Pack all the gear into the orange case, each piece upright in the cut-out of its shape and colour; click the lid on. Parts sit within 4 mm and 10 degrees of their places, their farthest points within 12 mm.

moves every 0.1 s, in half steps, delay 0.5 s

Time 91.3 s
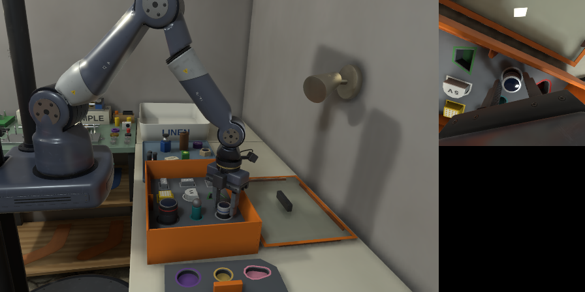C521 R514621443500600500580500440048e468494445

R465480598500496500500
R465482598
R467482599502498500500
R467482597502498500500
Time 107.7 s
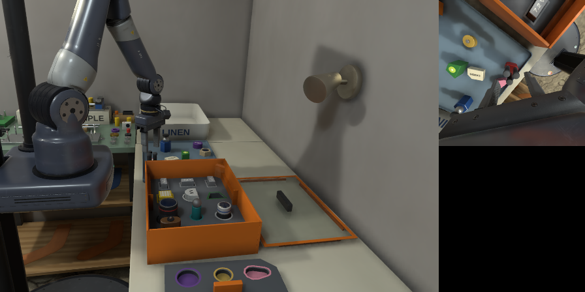C521 R448609514500600500457500410054e425475483

R499548498
R500550498
R500544498
R500532500
R500520500
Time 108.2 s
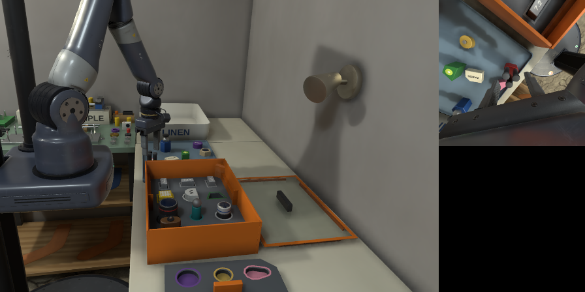C521 R448613514500600500456500410054e427477485

R499508498
hold
R500498498
R500500498500500500471
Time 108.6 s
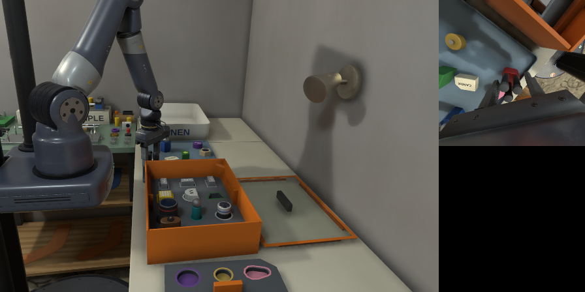C521 R448623514500600500456500410054e433483493

hold
hold
hold
hold
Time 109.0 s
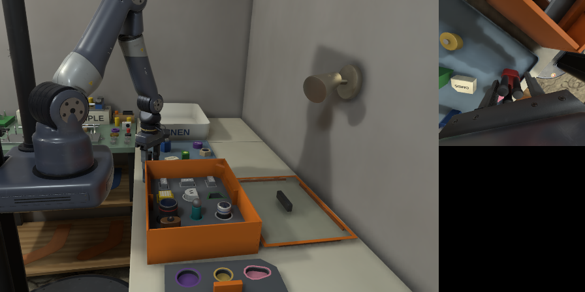C521 R448625514500600500456500410054e435485496

hold
R500496498
R500482498
R503462497
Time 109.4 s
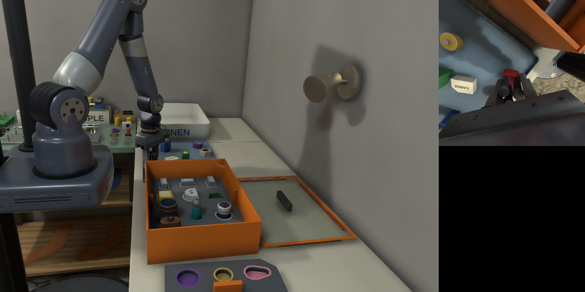C521 R448625514500600500456500410037e435486496

R513440483
R525422467
R535418451500498500500
R543422445500496500500
R549430436
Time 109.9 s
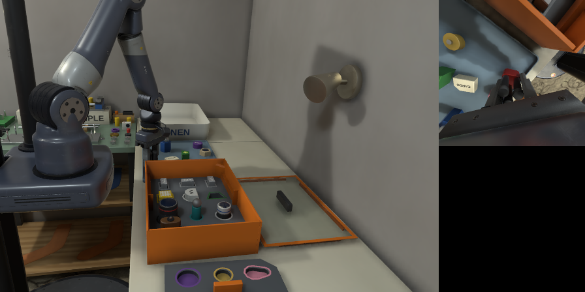C521 R448623514500600500456500410036e434484495

R554444431500498500500
R560468424500496500500
R566490418498496500500
R569502414498496500500
